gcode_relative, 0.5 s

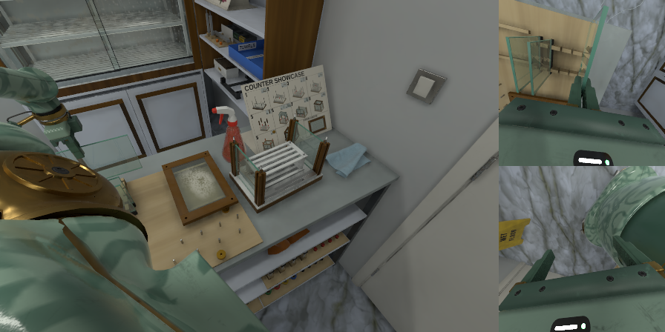R -9 -254 641, 1 0 -100, -32 95 -1, 110. L 99 786 1062, 0 1 -100, 32 95 0, 5. Base. Camera 86 57 1517, 51 49 -71, 69 -72 0

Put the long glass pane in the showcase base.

T2 G91 G1 X0.3 Y-0.3 Z93.1 A-0.3 B0.1 C0.4 S0.0
